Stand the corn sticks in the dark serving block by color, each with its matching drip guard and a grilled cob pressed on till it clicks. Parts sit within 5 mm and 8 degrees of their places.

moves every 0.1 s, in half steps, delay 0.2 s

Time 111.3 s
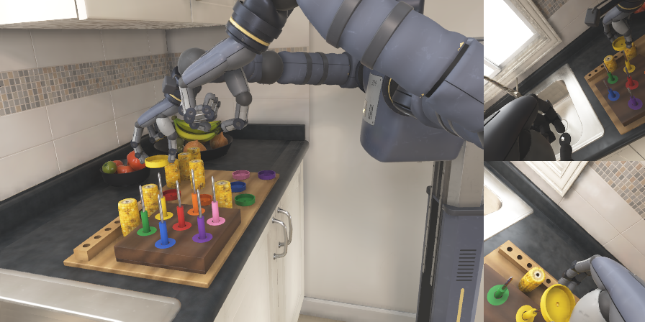C517 R448559457499600500403499523049t515514624i524578625m506578625r490542556l478541551e515518521 L488530385500600500596500474006t517468606i518437608m507457574r490460566l478461560e572523349

R500524500
R500530500500502500500
R501538502
R500548500
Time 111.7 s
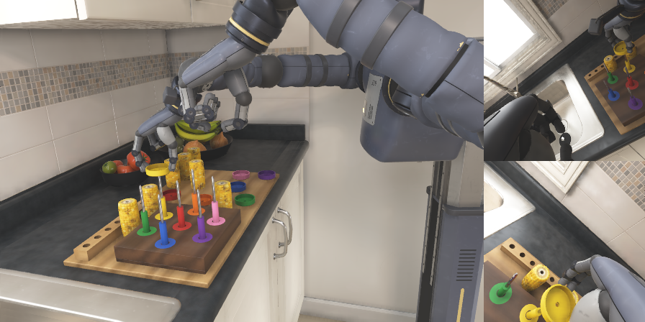C517 R448566457499600500403499523049t515513624i524578625m506578625r490543556l478542551e515522521 L488530385500600500596500474006t517468606i518437608m507457574r490460566l478461560e572523349

R498552501
R500544500
R502530501
R502516501
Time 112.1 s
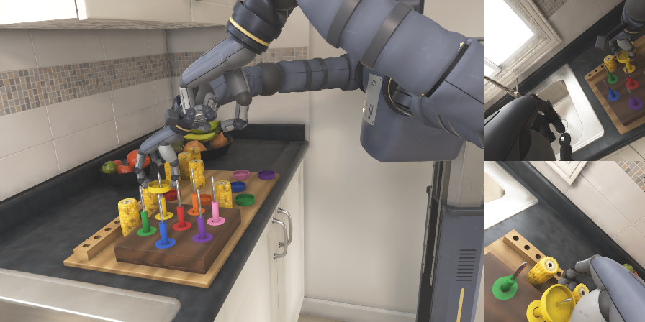C517 R448576457500600500403500524049t515513624i524578625m506578625r490543556l478542551e515527521 L488530385500600500596500474006t517468606i518437608m507457574r490460566l478461560e572523349

hold
R500500500
hold
Rt500510499i499496500m500495499
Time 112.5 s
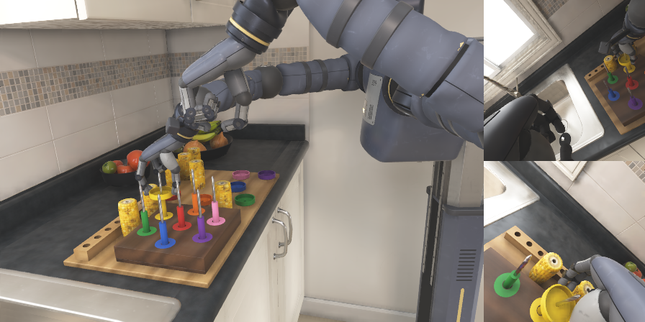C517 R448578457500600500403500524049t515513624i524578625m506578625r490543556l478542551e515528521 L488530385500600500596500474006t517468606i518437608m507457574r490460566l478461560e572523349

R500502500t500503500i500499500m500498500
R500504500t500499500i500501500m500501500
Rt500498500i500502500m500502500
R501498502t500497500i500503500m500503500
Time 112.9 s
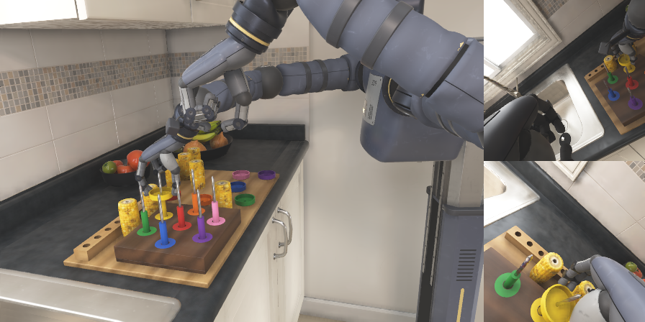C517 R448579457500600500403500524051t515512624i524579625m506579625r490543556l478542551e515528521 L488530385500600500596500474006t517468606i518437608m507457574r490460566l478461560e572523349

R501486502t500496500i500504500m500504500
R501468502i500505500m500505500r500498504l500498503
R504444505r500499503l501497505
R509430516500502500500r500498507l501498506
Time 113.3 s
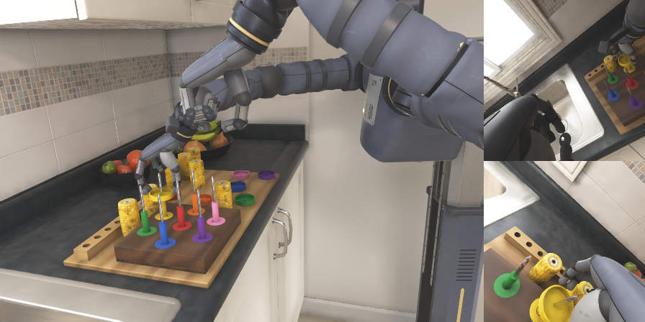C517 R448576457499600500403499524060t515509624i524583625m506583625r490542556l478542551e515527521 L488530385500600500596500474006t517468606i518437608m507457574r490460566l478461560e572523349

R523446543500506500500r500499504
R537472571499510498500l500500504
R541498586499512498500r500500502l500500502e490502596
R542514590499512498500t500501500r500500502l500500502e493516593
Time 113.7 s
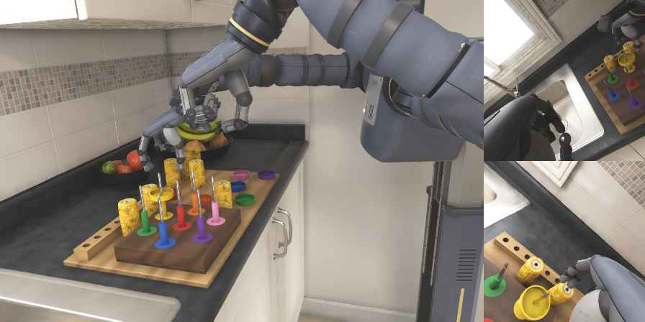C517 R453564466499600500404499528062t515508624i524585625m506585625r490540562l478539557e513520532 L488530385500600500596500474006t517468606i518437608m507457574r490460566l478461560e572523349

R544522589499512498500r500500502
R545526585500512500500r500500502
R540538576502510499500r500500502
R532544560501508498500
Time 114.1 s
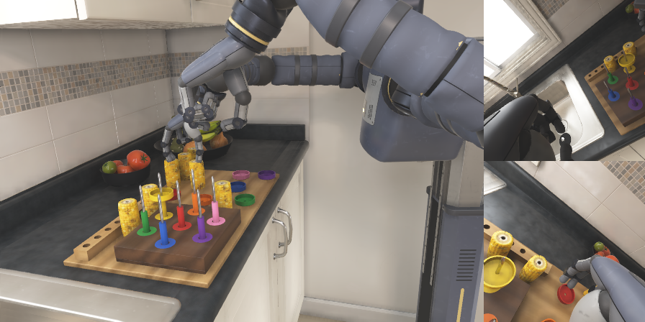C517 R461568483499600499406500535062t515508624i524585625m506585625r490540565l478539559e512522548 L488530385500600500596500474006t517468606i518437608m507457574r490460566l478461560e572523349

R518544534
R506536515
R503522503
R502506499500502500500
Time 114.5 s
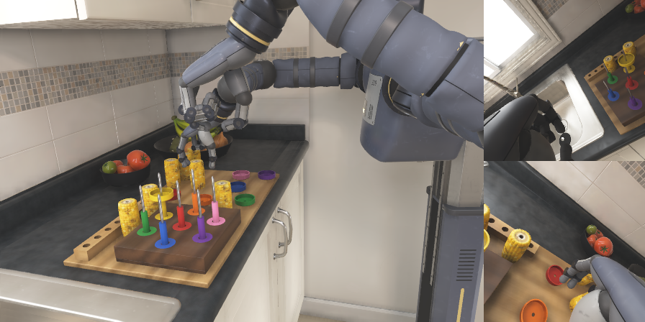C517 R467576494500600500408500540062t515508624i524585625m506585625r490540566l478539559e514526561 L488530385500600500596500474006t517468606i518437608m507457574r490460566l478461560e572523349

hold
hold
R498514501
R498532501
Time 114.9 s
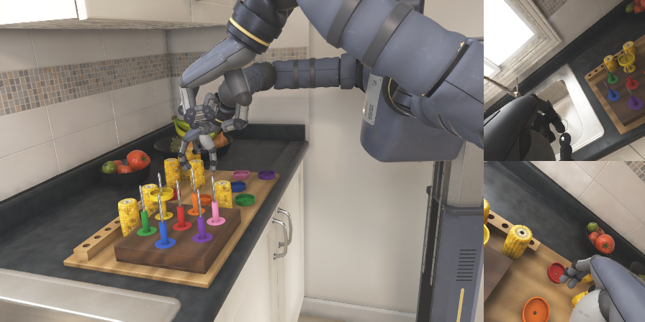C517 R467578494500600500409500540062t515508624i524585625m506585625r490540566l478539559e514528561 L488530385500600500596500474006t517468606i518437608m507457574r490460566l478461560e572523349

R500554500
R502570499
R500568500
R500558500
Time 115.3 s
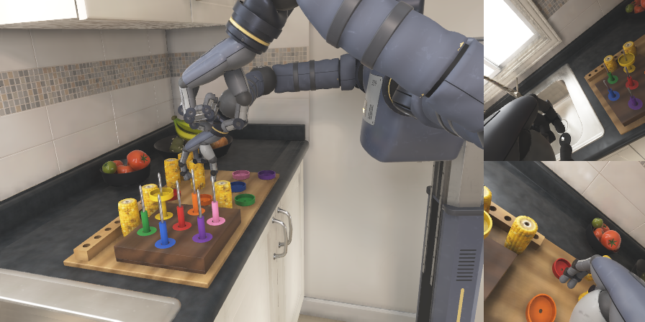C517 R467587494500600500408500540062t515508624i524585625m506585625r490540566l478539559e514531561 L488530385500600500596500474006t517468606i518437608m507457574r490460566l478461560e572523349

R502544499
R502532499
R500516500
hold
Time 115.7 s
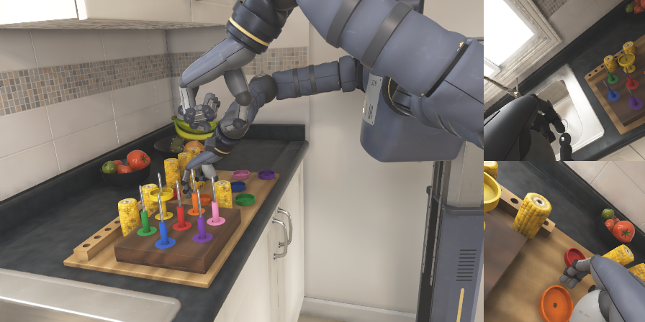C517 R467599494500600500408500540062t515508624i524585625m506585625r490540566l478539559e515538560 L488530385500600500596500474006t517468606i518437608m507457574r490460566l478461560e572523349

hold
Rt500504500i500496500m500496500
Rt500505500i500495500m500495500
Rt500505500i500495500m500495500
R501500502t500504500i500495500m500495500
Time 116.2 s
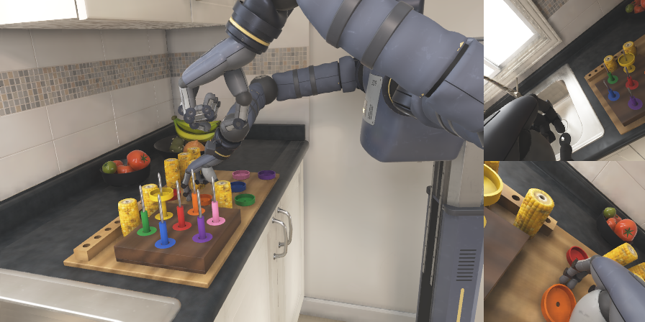C517 R467600493500600500408500540056t515511624i524582625m506582625r490540566l478539559e515539560 L488530385500600500596500474006t517468606i518437608m507457574r490460566l478461560e572523349

Rt500504500i500495500m500495500
Rt500499500i499500500m500498500
Rt501504500i500499500r500500499
Rt501510499i500497500m500498499r500500497l501500498
R500498500t501513499i500495500m500496499
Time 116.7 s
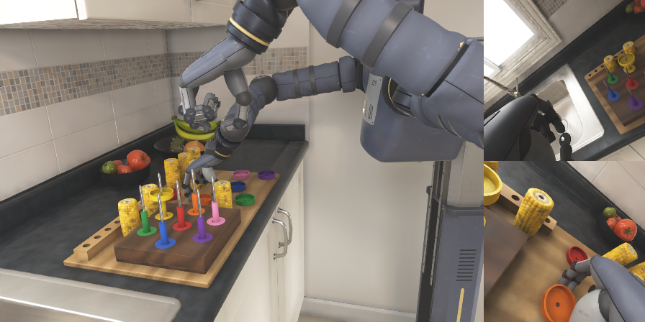C517 R467600494500600500408500540052t515512624i523579625m506579626r490540566l478539559e515539560 L488530385500600500596500474006t517468606i518437608m507457574r490460566l478461560e572523349

R500484500m500495499r500500497l501500497
R500466500t500512499i499493499m500493499r500500497
R500440500i499492499r500500497l501500498e497476505
R501418498r500500497l500500498e497464503
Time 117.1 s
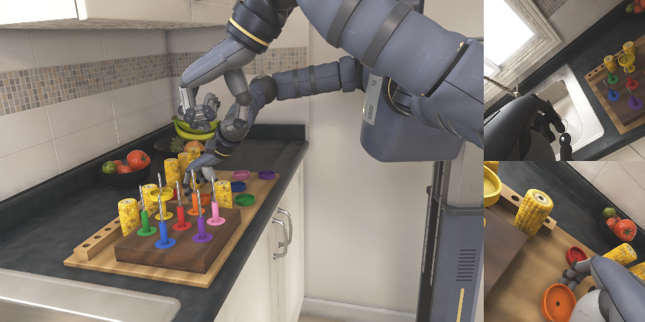C517 R467599494500600500408500540050t515514624i524579626m506579625r490540563l479539557e515538560 L488530385500600500596500474006t517468606i518437608m507457574r490460566l478461560e572523349

R501406487i500493499r500500497l500500498e495456491
R499406473
R500418450r500501497l500501498
R501430429
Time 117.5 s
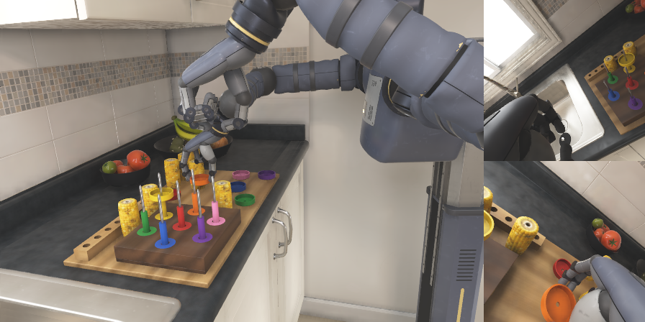C517 R467582493500600499409500540049t515514625i524578625m506578625r490540560l479540554e514530560 L488530385500600500596500474006t517468606i518437608m507457574r490460566l478461560e572523349

R499438415
R498446413r499501499l500501498e501446410
R499450417
R500456427e511460422
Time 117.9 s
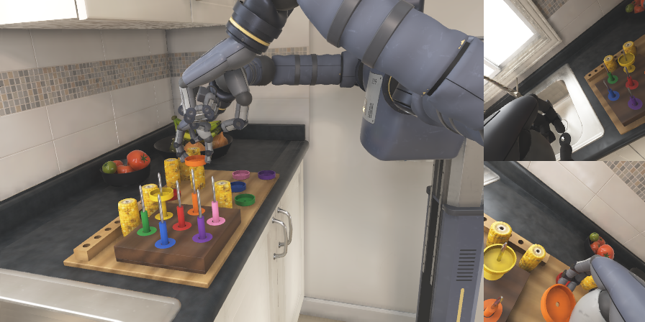C517 R467564476500600500408500540049t515514625i524578625m506578625r490541557l479541552e513518541 L488530385500600500596500474006t517468606i518437608m507457574r490460566l478461560e572523349

R502482448r500502499e511468445
R501508473e506488469
R499512490
hold
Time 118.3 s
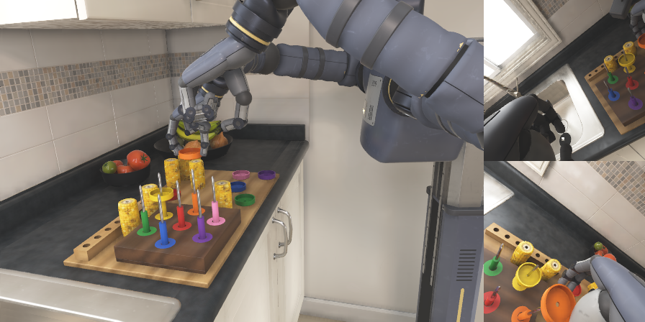C517 R467558462500600500409500540049t515514625i524578625m506578625r490542556l478541551e515512530 L488530385500600500596500474006t517468606i518437608m507457574r490460566l478461560e572523349

R499500502
hold
hold
hold
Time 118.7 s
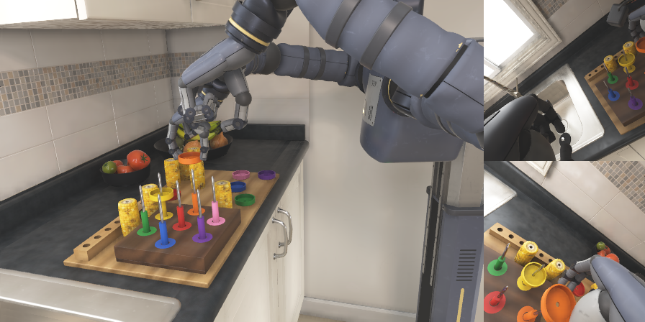C517 R466559461500600500409500540049t515514625i524578625m506578625r490543556l478541551e515512528 L488530385500600500596500474006t517468606i518437608m507457574r490460566l478461560e572523349

R502510499
R503520497
R503524497
R502524499
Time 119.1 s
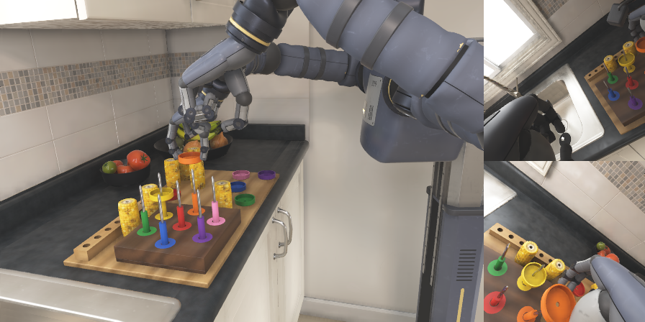C517 R467560461500600500409500540049t515514625i524578625m506578625r490543556l478541551e515512528 L488530385500600500596500474006t517468606i518437608m507457574r490460566l478461560e572523349

R501530502
R501538502t502513499
R501548502
R500552500e496540501
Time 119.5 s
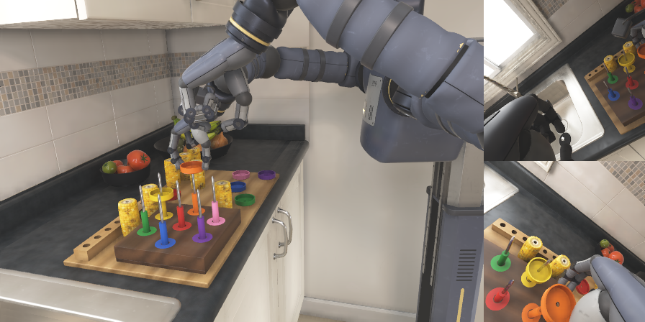C517 R467567460500600500408500540049t515514625i524578625m506578625r490543556l478541551e514516528 L488530385500600500596500474006t517468606i518437608m507457574r490460566l478461560e572524349

R500544500e496546501
R500532500e499534502
R500516500
hold
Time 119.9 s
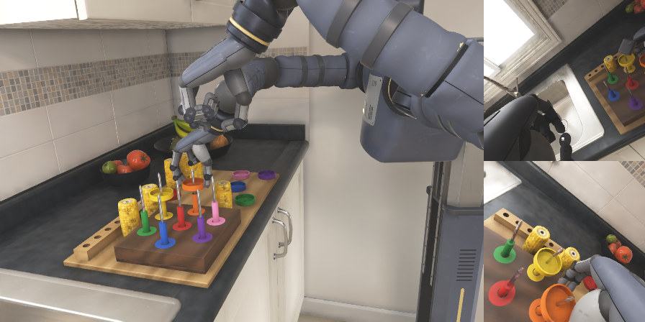C517 R467577460500600500408500540049t516514625i524578625m506578625r490543556l478541551e513525528 L488530385500600500596500474006t517468606i518437608m507457574r490460566l478461560e572523349

hold
R501500502
Rt500510499i499496500m500496499
R500502500t500503500i500498500m500499500
R500504500t500499500i500501500m500501500
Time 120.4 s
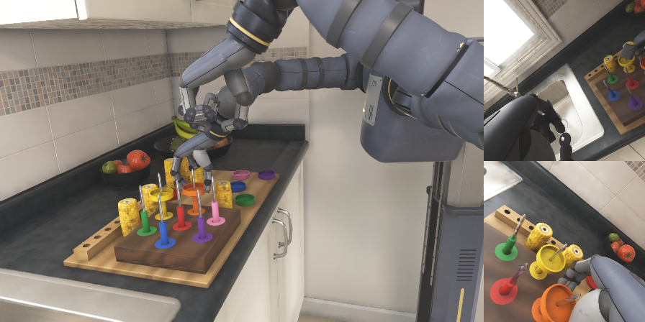C517 R467579460500600500408500540049t516514625i524578625m506578625r490543556l478541551e513525528 L488530385500600500596500474006t517468606i518437608m507457574r490460566l478461560e572523349

Rt500498500i500502500m500502500
R501498502t500497500i500503500m500503500
R501484502t500496500i500504500m500504500
R503470503i500505500m500505500r500498504l500500503
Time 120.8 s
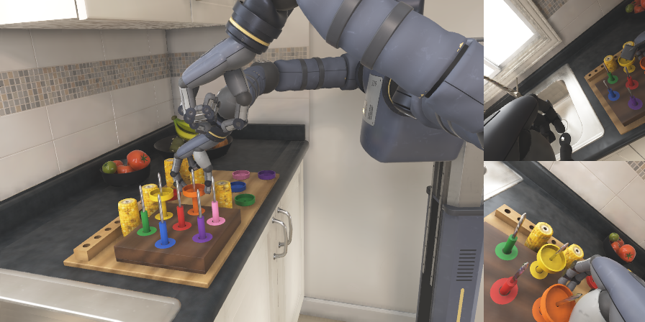C517 R467579460500600500408500540053t515512625i524580625m506579626r490543556l478541551e513525528 L488530385500600500596500474006t517468606i518437608m507457574r490460566l478461560e572523349

R520462519502504499500r500499504l500499503
R538464537502512499500r500498507l501498506
R553484556500520500500r500499504l500499503
R565508569499524498500r500500503
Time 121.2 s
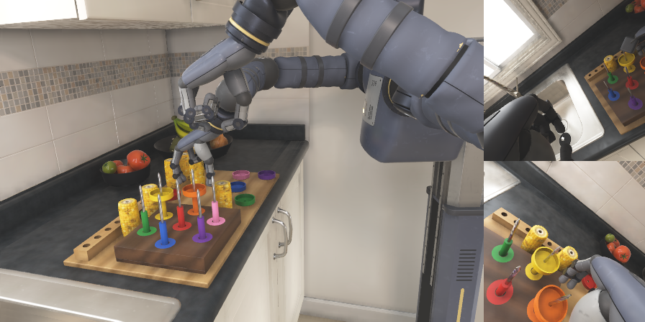C517 R470573463500600500410500543062t515508625i524585626m506585626r490542559l478541553e513521532 L488530385500600500596500474006t517468606i518437608m507457574r490460566l478461560e572523349

R568520572499526498500r500500502l500500502e497502557
R568522570500526500500r500500502e502478549
R565522567502524499500r500500502e506454542
R559518560501520498500r500500502l501500501e509444533
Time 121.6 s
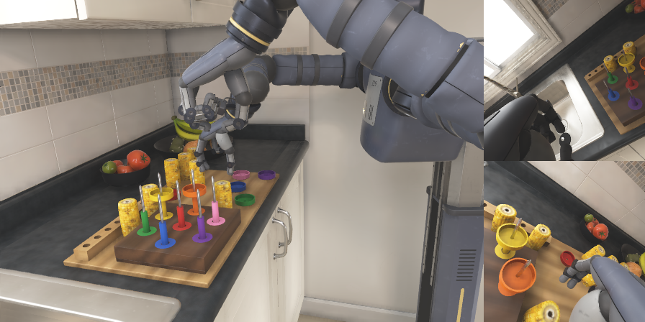C517 R484574478500600499419500558062t515508625i524585626m506585626r490541564l478540557e513519544 L488530385500600500596500474006t517468606i518437608m507457574r490460566l478461560e572523349

R547514547501514498500l501500501e510450520
R530510531501508498500r500499501e508462514
R515504516l500500501e505478505
hold
